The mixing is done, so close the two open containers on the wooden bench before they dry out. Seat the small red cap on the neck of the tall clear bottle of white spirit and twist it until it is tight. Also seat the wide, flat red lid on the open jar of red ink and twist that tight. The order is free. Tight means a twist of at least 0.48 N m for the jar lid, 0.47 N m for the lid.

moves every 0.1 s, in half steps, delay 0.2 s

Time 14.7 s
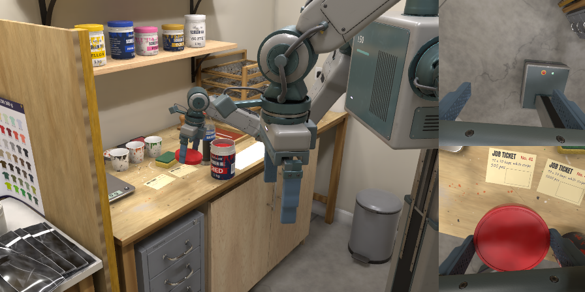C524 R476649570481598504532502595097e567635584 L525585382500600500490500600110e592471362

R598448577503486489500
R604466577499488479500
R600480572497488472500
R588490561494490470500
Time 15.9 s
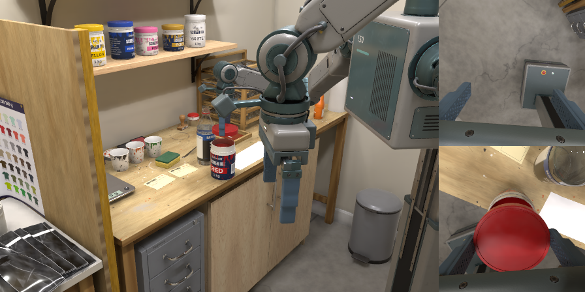C524 R505637593501600499519500598097e586608626 L525585382500600500490500600110e592471363

hold
hold
R501498497
hold
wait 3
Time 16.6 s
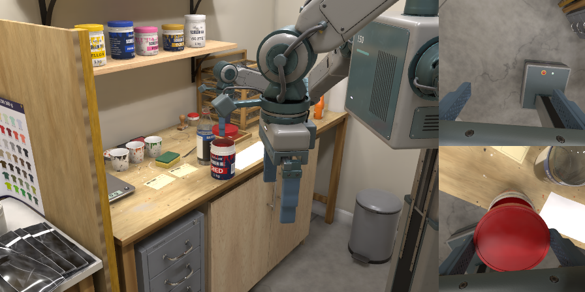C524 R505637593501600499519500598097e586608626 L525585382500600500490500600110e592471363

R498518501502500499500
R492536503502498499500
R492550503
R496548501
R500540500
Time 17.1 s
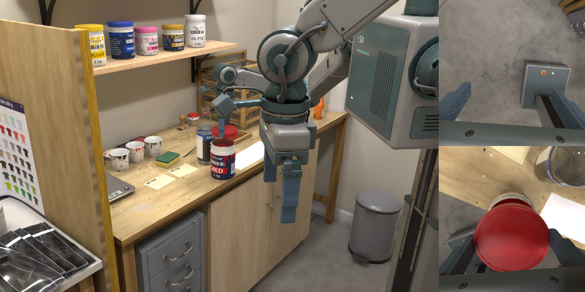C524 R505640593501600500518500598097e585610624 L525585382500600500490500600110e592471362

R502532499
R502526499
R503522501
R503520501
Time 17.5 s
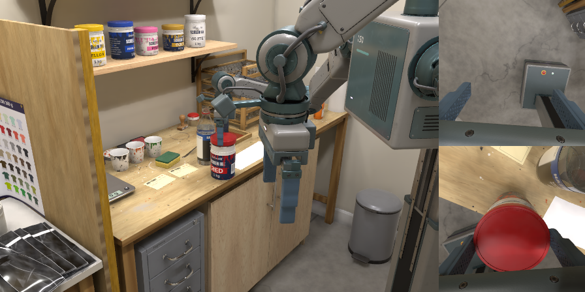C524 R504648593501600500518500598097e587616620 L525585382500600500490500600110e592471362

R502520499
R502520499
R502520499
R500522500
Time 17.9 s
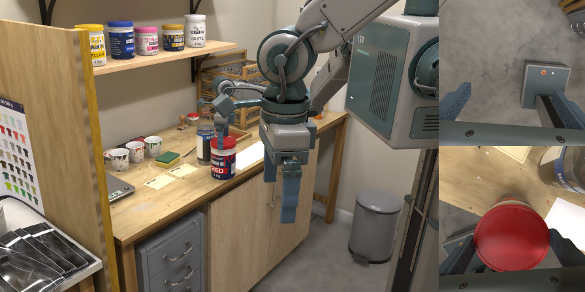C524 R504651594501600500518500598097e588617619 L525585382500600500490500600110e592471362

hold
hold
hold
R500520500500530500500
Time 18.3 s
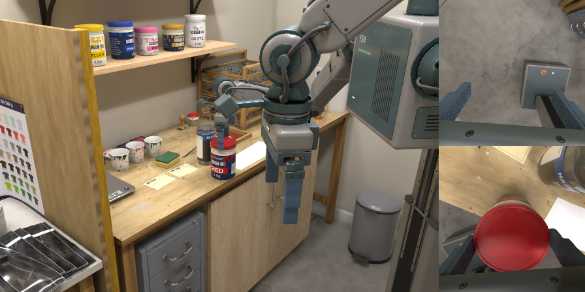C524 R504651594500600500518500598097e588617619 L526585382500600500490500600110e591471363

R500518500500562500500
R500516500500586500500
R500516500502596499500
R500514500502598499500
